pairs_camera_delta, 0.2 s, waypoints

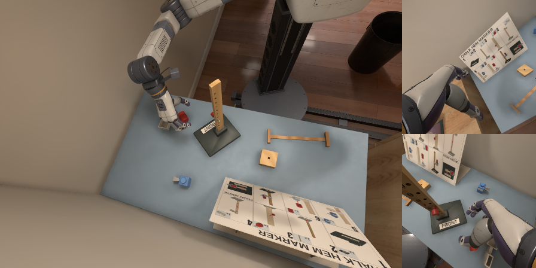R -53 -73 748, 56 6 83, -4 100 -5, 60, tips 15 9 124, 23 84 125, 6 84 125, -10 40 66, -22 40 60. L 470 -37 417, 13 34 93, 37 -89 28, 96, tips 15 12 123, 21 -106 124, 4 -106 125, -13 -107 122, -28 -104 102. Base. Camera 1576, -13 -34 -93

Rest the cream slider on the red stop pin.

R: position x=-36 y=+2 z=+24 rotation rx=-12.3 ry=-11.7 rz=-20.7 grip=+1 thumb thumb_x=+0 thumb_y=+0 thumb_z=+0 index index_x=+0 index_y=+0 index_z=+0 middle middle_x=+0 middle_y=+0 middle_z=+0 ring ring_x=+0 ring_y=+0 ring_z=+0 little little_x=+0 little_y=+0 little_z=-1 | L: position x=-1 y=+1 z=+0 | base forward=+0 left=+0 turn_left=+0.0
